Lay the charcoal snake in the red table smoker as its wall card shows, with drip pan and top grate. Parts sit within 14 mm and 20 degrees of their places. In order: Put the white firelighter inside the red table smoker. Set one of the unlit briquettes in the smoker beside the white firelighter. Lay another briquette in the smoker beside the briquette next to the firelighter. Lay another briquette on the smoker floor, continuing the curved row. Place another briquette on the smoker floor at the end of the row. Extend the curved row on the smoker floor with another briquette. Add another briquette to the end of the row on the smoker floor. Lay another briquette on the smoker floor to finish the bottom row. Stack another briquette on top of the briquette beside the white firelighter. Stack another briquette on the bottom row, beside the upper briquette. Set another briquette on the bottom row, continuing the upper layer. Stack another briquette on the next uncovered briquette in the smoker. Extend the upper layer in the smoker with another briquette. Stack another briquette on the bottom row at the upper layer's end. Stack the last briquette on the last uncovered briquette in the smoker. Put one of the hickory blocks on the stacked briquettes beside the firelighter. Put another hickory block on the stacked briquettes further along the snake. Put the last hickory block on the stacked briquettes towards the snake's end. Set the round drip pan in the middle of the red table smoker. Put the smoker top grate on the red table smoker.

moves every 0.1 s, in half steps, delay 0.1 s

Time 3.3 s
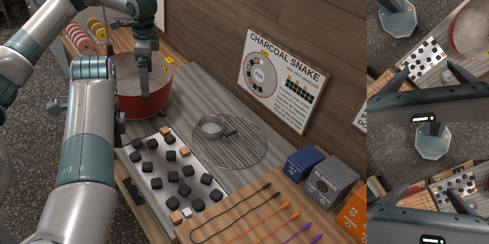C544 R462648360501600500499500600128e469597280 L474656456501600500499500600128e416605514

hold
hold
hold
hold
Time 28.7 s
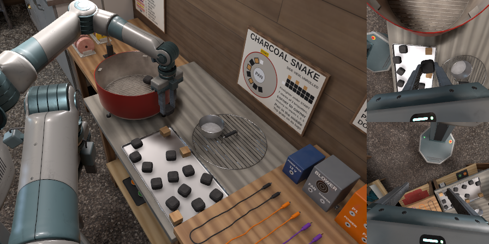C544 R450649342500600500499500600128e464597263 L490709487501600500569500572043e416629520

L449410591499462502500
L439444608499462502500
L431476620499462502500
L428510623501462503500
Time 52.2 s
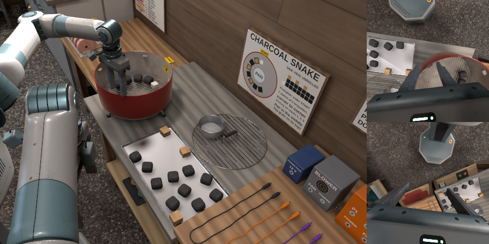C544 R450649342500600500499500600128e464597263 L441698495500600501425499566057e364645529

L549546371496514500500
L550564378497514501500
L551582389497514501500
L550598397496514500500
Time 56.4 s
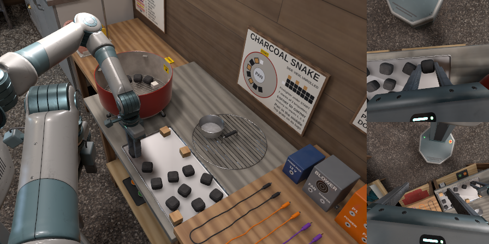C544 R450649342500600500499500600128e464597263 L457739456501600499440501580044e412640522

L491372540501486503500
L488376552499478502500
L482382564499470502500
L479390578499466502500
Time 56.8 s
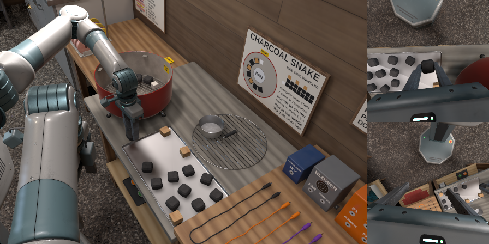C544 R450649342500600500499500600128e464597263 L456718462501600500434501575044e399636526

L473402591501464503500
L470416603501462503500
L465432614501462503500
L463446623501462503500
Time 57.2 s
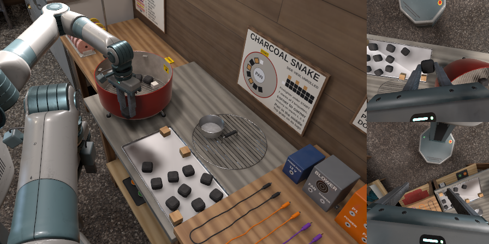C544 R450649342500600500499500600128e464597263 L451701477500600500420501560044e382637529

L457464627501462503500e394536501
L453480630502462501500e396544498
L451502631502462501500e400550493
L449520630502462501500
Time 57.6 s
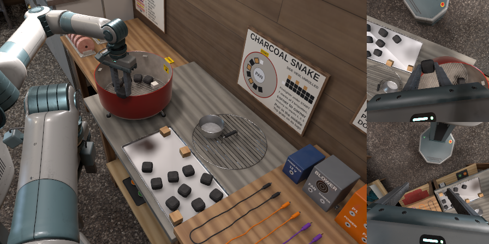C544 R450649342500600500499500600128e464597263 L444694495500600499410500544044e370641529

L448538628502462501500
L447550623500462500500
L447562619502464501500
L449572615502464501500e419536480
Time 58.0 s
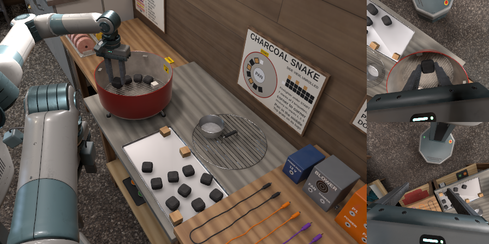C544 R450649342500600500499500600128e464597263 L435698515500600499403500524044e355648528

L450584607502470501500e428534479
L454594600502478501500e435530480
L461602588e445524482
L468608573502494501500e455520484
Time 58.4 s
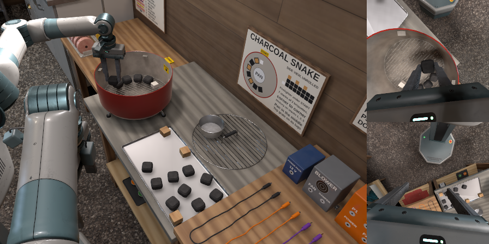C544 R450649342500600500499500600128e464597263 L426712535500600499400500506044e345653525

L478604554e464520486
L486596536
L494578519
L498560510
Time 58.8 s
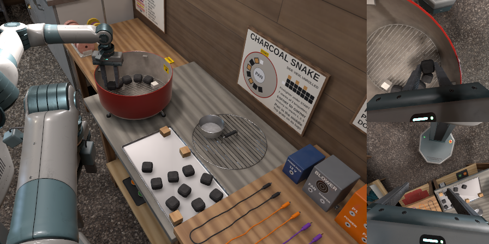C544 R450649342500600500499500600128e464597263 L422728543499600500400499504044e344654524

L500538504
hold
hold
hold
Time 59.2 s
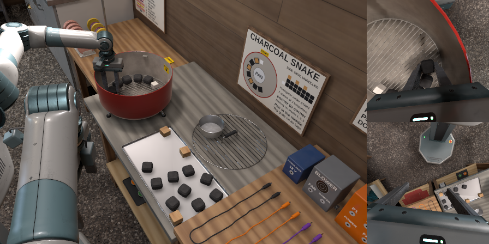C544 R450649342500600500499500600128e464597263 L421734544500600500400500504044e344654524

hold
hold
L504506502
hold
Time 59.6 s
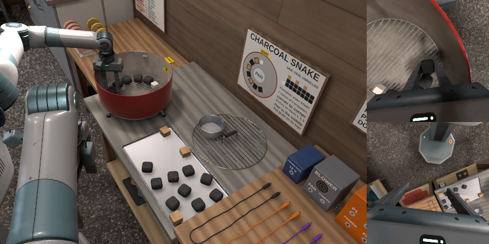C544 R450649342500600500499500600128e464597263 L421734544500600500400500504044e344654524

hold
L504508502498500499511
hold
hold
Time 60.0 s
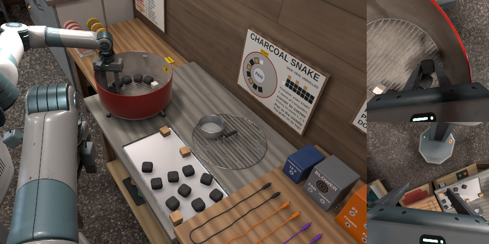C544 R450649342500600500499500600128e464597263 L421734544500600500400500504055e344654524

hold
L502496501
L503478499
L508454492e475506491
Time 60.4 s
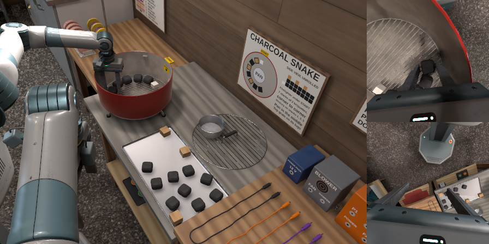C544 R450649342500600500499500600128e464597263 L421734544500600500400500504055e344654524

L515428480e481504494
L526412461500502500500e488498497
L537408442499506502500e499490502
L546414426499514502500e511490505
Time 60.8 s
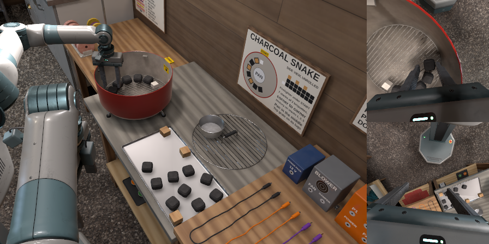C544 R450649342500600500499500600128e464597263 L424721539501600500400501504055e344653525

L553422416499522502500e523488508
L557432407499532502500e533486510
L561440402500542500500e545482511
L561448398497548501500
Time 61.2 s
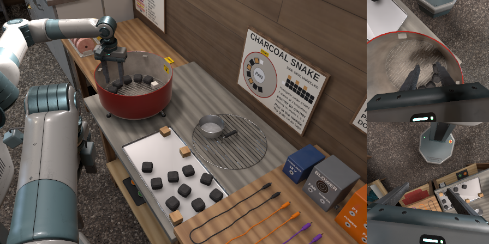C544 R450649342500600500499500600128e464597263 L432708525500600501402500517055e352650527

L561454396497550501500
L563462392497550501503
L565474389498550499500
L566486387498550499500
